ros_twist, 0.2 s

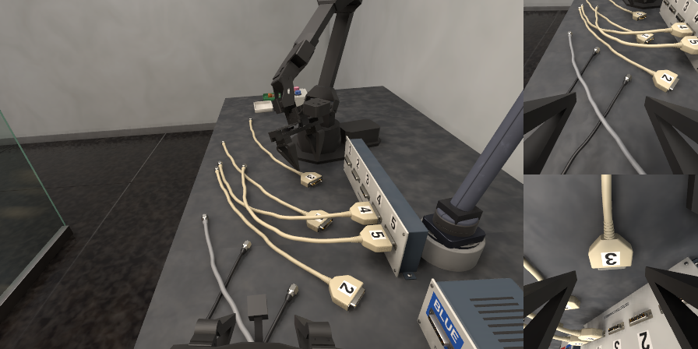R 156 -300 58, -19 38 -90, -90 -43 0, 66. L 355 127 113, -16 -79 -59, -97 24 -6, 66. Camera 372 306 414, -13 -84 -52, -98 20 -8

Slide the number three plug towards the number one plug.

right_twist: {linear: {x: -0.002, y: 0.002, z: -0.001}, angular: {x: 0.00, y: 0.00, z: 0.00}}
right_gripper: {position: 0.066}
left_twist: {linear: {x: 0.001, y: 0.000, z: 0.002}, angular: {x: 0.00, y: 0.00, z: 0.00}}
left_gripper: {position: 0.066}
